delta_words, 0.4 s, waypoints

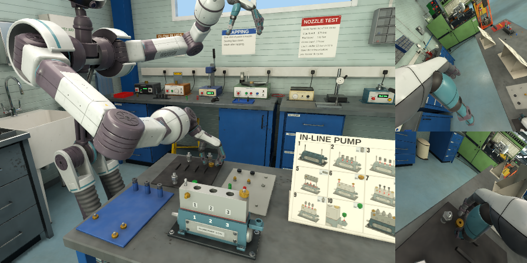R 52 505 1048, 0 100 -1, 99 0 -12, 36, tips 21 30 153, 34 86 155, 9 86 154. L 218 -92 1191, -1 100 0, -99 -1 10, 119, tips 21 14 152, 30 -130 154, 6 -130 154. Base. Camera 540, -1 32 95, 100 3 0

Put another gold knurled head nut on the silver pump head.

R right 1 down 7 tipaway 0 close 12t500504500i500492500m500492500 L right 0 B500500500
